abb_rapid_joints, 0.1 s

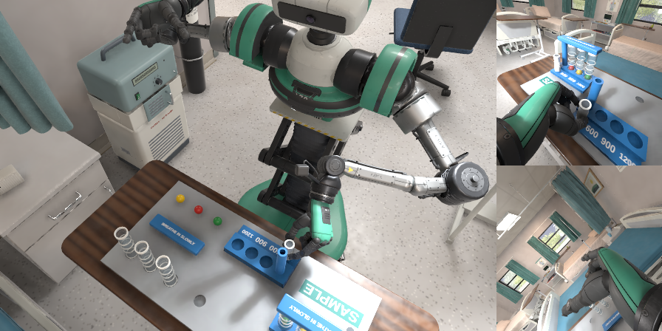R joints 57 77 4 140 -119 68 -49, 438 -211 1332, 68 73 -8, 73 -68 6, 72, tips 15 -12 123, 15 105 124, 6 44 75, -10 40 67, -22 39 60. L joints 49 59 -51 135 17 -87 129, 517 180 935, 54 -40 -74, -59 -81 0, 8, tips 16 -31 124, 18 -63 126, 7 -45 63, -10 -43 56, -22 -42 51. Torso joints 214. Base. Camera 905 310 1742, -53 -34 -78, -54 84 0
T_ROB_R: MoveAbsJ [56.6,76.8,4.4,140.2,-119.3,68.0,-48.6], vmax, fine, tool0;
T_ROB_R: g_MoveTo 71.9;
T_ROB_R: Set_thumb [15.1,-12.3,123.0];
T_ROB_R: Set_index [15.1,105.4,123.7];
T_ROB_R: Set_middle [6.1,43.8,74.6];
T_ROB_R: Set_ring [-9.8,40.2,66.6];
T_ROB_R: Set_little [-21.6,39.1,59.7];
T_ROB_L: MoveAbsJ [49.4,59.3,-50.8,134.9,17.2,-86.7,129.2], vmax, fine, tool0;
T_ROB_L: g_MoveTo 8.1;
T_ROB_L: Set_thumb [16.4,-30.7,124.0];
T_ROB_L: Set_index [17.8,-62.9,125.6];
T_ROB_L: Set_middle [6.5,-44.8,63.0];
T_ROB_L: Set_ring [-10.1,-43.2,55.7];
T_ROB_L: Set_little [-22.0,-42.0,50.6];
Set_torso [214.2];
Set_base [0.0,0.0,0.0];

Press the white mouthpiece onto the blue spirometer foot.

T_ROB_R: MoveAbsJ [57.0,76.9,3.8,140.1,-119.4,67.9,-48.5], vmax, fine, tool0;
T_ROB_R: g_MoveTo 71.6;
T_ROB_R: Set_thumb [14.9,-12.0,123.1];
T_ROB_R: Set_index [14.9,105.7,124.2];
T_ROB_R: Set_middle [6.1,43.8,74.5];
T_ROB_R: Set_ring [-9.8,40.3,66.4];
T_ROB_R: Set_little [-21.4,39.1,59.6];
T_ROB_L: MoveAbsJ [48.6,59.3,-51.3,134.5,16.1,-85.9,129.6], vmax, fine, tool0;
T_ROB_L: g_MoveTo 0.0;
T_ROB_L: Set_thumb [18.5,-53.8,115.9];
T_ROB_L: Set_index [19.5,-40.3,116.9];
T_ROB_L: Set_middle [6.5,-44.4,63.3];
T_ROB_L: Set_ring [-10.4,-42.6,55.9];
T_ROB_L: Set_little [-21.6,-42.0,50.5];
